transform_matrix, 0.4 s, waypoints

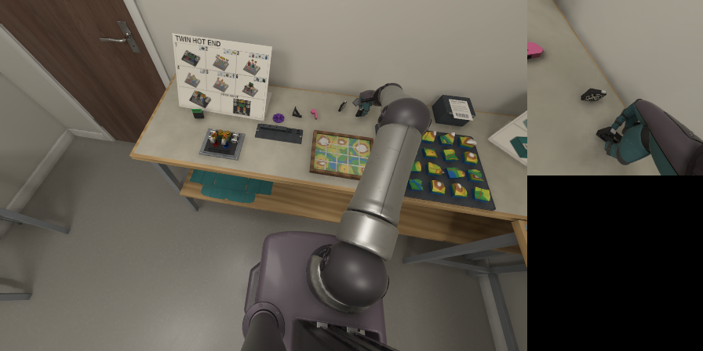R 801 -185 33, 7 -16 -98, 97 25 3, 11, tips 15 28 125, 15 66 126, 6 44 74, -10 40 66, -22 39 60. Base. Camera 8 162 790, 46 7 -88, 14 -99 0
matrix: -0.245 0.967 0.071 0.801 0.954 0.254 -0.157 -0.185 -0.170 0.029 -0.985 0.033; gripper: 0.011; thumb: 0.015 0.028 0.125; index: 0.015 0.066 0.126; middle: 0.006 0.044 0.074; ring: -0.010 0.040 0.066; little: -0.022 0.039 0.060
base: 0.000 0.000 0.000

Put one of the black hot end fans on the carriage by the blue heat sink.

matrix: -0.245 0.967 0.072 0.801 0.954 0.253 -0.158 -0.185 -0.171 0.030 -0.985 0.033; gripper: 0.003; thumb: 0.015 0.034 0.125; index: 0.015 0.061 0.126; middle: 0.006 0.044 0.075; ring: -0.010 0.039 0.065
